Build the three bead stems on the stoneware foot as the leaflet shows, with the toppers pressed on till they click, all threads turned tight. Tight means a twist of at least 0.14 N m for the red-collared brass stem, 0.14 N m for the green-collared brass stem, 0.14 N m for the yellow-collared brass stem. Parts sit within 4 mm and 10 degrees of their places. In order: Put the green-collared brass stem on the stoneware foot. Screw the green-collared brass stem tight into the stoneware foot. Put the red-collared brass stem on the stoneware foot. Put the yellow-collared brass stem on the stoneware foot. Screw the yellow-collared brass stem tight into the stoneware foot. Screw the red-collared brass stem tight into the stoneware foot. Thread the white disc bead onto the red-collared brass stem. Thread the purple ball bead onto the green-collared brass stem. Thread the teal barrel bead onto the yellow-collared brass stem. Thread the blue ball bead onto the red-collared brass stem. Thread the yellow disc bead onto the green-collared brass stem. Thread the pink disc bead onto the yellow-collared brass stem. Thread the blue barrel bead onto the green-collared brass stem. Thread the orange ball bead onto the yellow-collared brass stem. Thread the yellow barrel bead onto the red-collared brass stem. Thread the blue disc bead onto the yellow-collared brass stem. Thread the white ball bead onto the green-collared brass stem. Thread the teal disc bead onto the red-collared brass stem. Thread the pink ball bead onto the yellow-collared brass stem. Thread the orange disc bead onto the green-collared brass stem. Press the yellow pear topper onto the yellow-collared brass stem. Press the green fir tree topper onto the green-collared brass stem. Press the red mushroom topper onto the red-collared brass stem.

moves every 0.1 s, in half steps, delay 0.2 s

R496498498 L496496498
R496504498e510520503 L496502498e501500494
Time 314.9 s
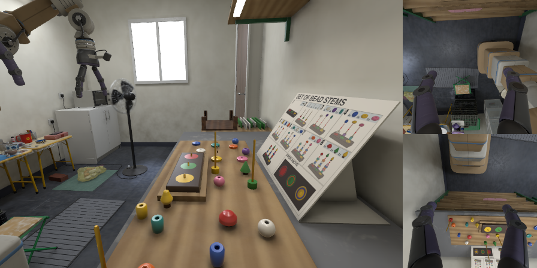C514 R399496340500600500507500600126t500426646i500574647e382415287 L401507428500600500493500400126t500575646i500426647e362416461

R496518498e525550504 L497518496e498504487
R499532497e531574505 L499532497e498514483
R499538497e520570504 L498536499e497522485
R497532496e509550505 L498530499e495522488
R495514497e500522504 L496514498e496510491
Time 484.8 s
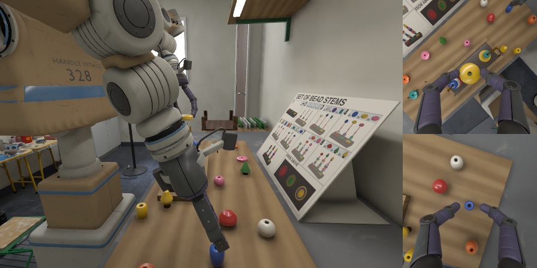C514 R507557313538592507521499402037t500473646i500527647e444464276 L489524393529592473431500427037t500527646i500473647e471441463

L496536503
L496554503
L497572501
L499578502
L498570504
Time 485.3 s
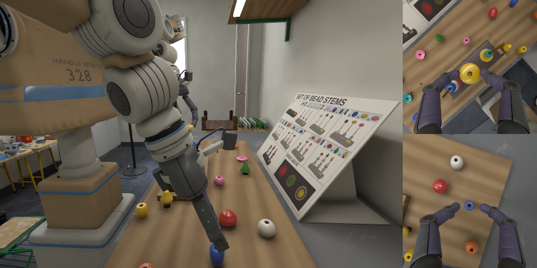C514 R507557313538592507521499402037t500473646i500527647e444464276 L490533393529592473431500427037t500527646i500473647e473447461

L496552503t500497499i500505499
L497530501t500499500i500502500
L497516501t500501500i500499500
L499508502t500503500i500497500
L498500504t500505500i500495500
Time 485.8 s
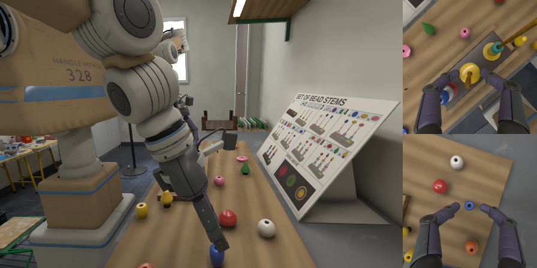C514 R507557313538592507521499402037t500473646i500527647e444464276 L490549393529592473431500427038t500527646i500473647e475459459

L498476504t500506500i500494500
L498446504
L496416503
L498396504i500499500
L515398510
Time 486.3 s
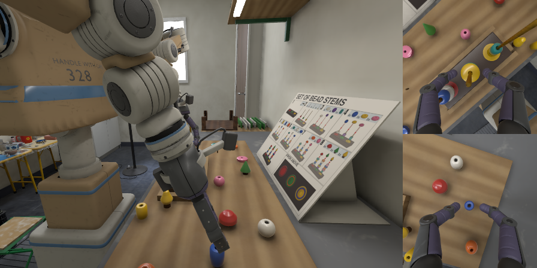C514 R507557313538592508521499402037t500473646i500527647e444464276 L490545393529592473431500427050t500534646i500467647e475456460

L536412521500498500500t500501500i500499500
L565438539
L588464553499496502500
L603492561
L605516562500496500500
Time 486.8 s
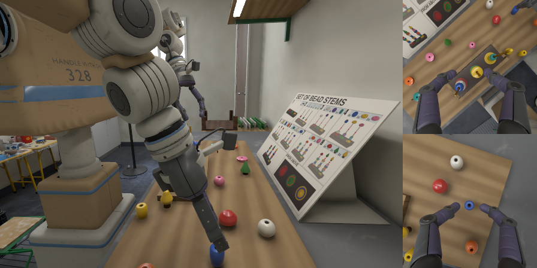C514 R507557313538592508521499402037t500473646i500527647e444464276 L497523397529592473432500427053t500535646i500466647e472443467

L603536558501494498500
L599550557501494498500
L588568551499494497500
L576580544499494497500
L555584533
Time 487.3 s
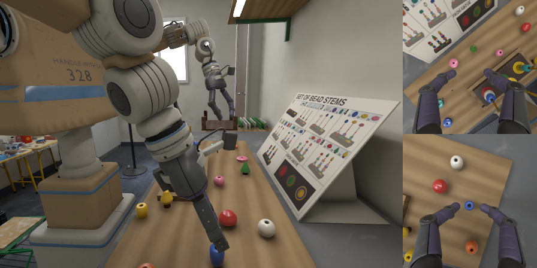C514 R507557313538592507521499402037t500473646i500527647e444464276 L525528412529592475435499424053t500535646i500465647e474450474

L537580524501498498500
L521574516501496498500
L510562507
L503546504
L499530502499500497500
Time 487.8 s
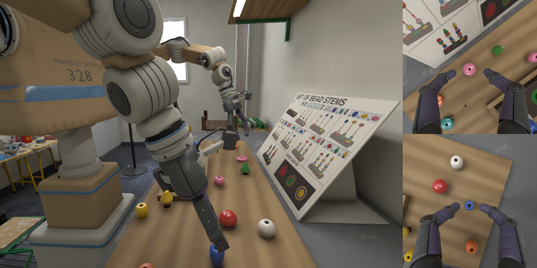C514 R507557313538592507521499402037t500473646i500527647e444464276 L539549420530592476438499422053t500535646i500465647e477465470

L498514504
L496504503
hold
hold
hold
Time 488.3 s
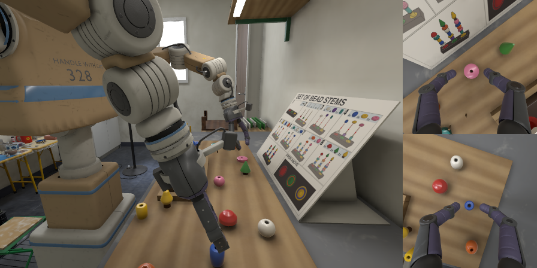C514 R507557313538592507521499402037t500473646i500527647e444464276 L540557421531592476438500421053t500535646i500465647e478470469

hold
L496496503
hold
hold
L496496503
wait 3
L496502503
L495520502
L495540502
L495550502
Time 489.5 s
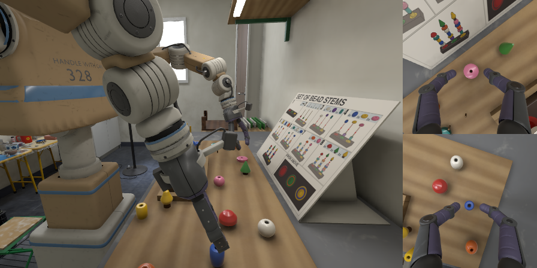C514 R507557313538592508521499402037t500473646i500527647e444464276 L540557421531592476438500421053t500535646i500465647e478470470

L496548503t500495500i500505500
L496534503
L496520503t500495500i500505500
L496508503t500495500i500505500
L496504503t500495500i500505500
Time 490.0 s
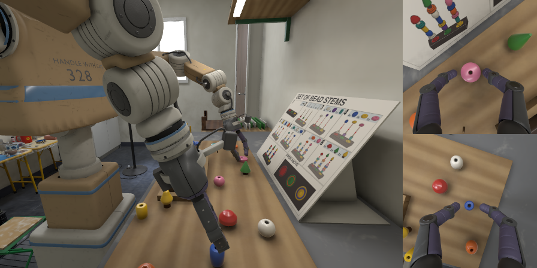C514 R507557313538592507521499402037t500473646i500527647e444464276 L540569420531592476438500421047t500532646i500468647e477478467

Lt500495500i500505500
Lt500499500i500501500
Lt500496499i500507498
L495496502t500492498i500513497
L493480501t500490497i500516495
L492456498500502500500t500492498i500513497
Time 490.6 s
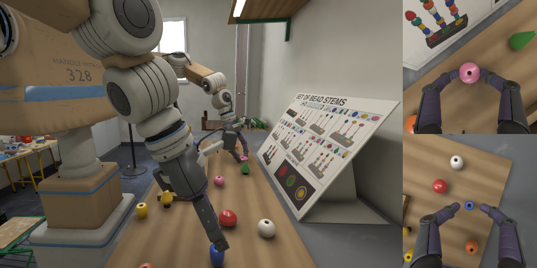C514 R507557313538592508521499402037t500473646i500527647e444464276 L540570420531592476438500421038t500527646i500472647e477479467

L481428488500506500500t500494498i500508498
L467408476500510500500t500495499i500507499
L452400461500518500500
L439398448499524502500t500493499i500509498
L429408438499528502500t500492498i500511497
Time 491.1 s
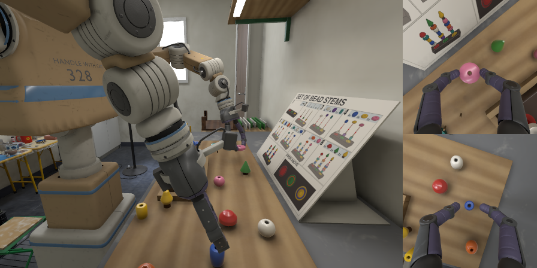C514 R507557313538592508521499402037t500473646i500527647e444464276 L535555416530592474434500425037t500527646i500473647e478469470

L423420432501530503500i500513497
L418428428502532501500t500491497i500515496
L413434425500534500500t500490497i500516495
L412444422499532502500
L412452422499530502500
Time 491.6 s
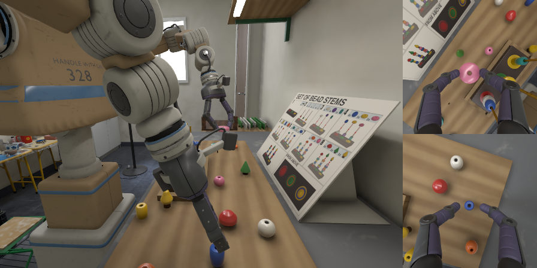C514 R507557313538592508521499402037t500473646i500527647e444464276 L516533398522592467417501445036t500526646i500473647e475453468

L418462428499526502500t500492498i500513497
L425472436500522500500t500495499i500509498
L438482447500516500500t500496499i500507499
L448490457500512500500
L462496469i500507498
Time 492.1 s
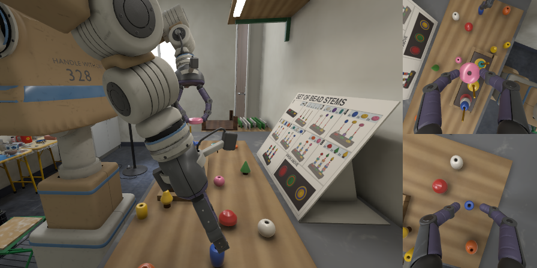C514 R507557313538592508521499402037t500473646i500527647e444464276 L495523379514592463406501466037t500526646i500473647e471445458

L474498480499504502500
L487498491
hold
hold
hold
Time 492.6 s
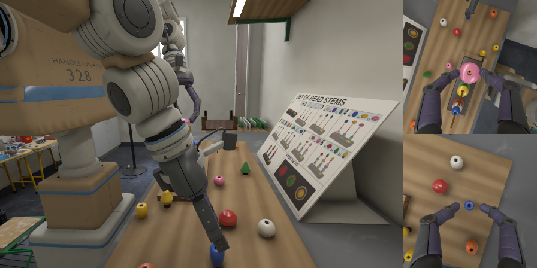C514 R507557313538592507521499402037t500473646i500527647e444464276 L488523372511592463404500471037t500527646i500473647e469444451

hold
R497496501501500498500 L497504501
R496500503 L497512501
R496518503 L497518501
R496536503 L497522501
R496542503 L498536504
R497540501500500500500t500506500i500495500 L498552504
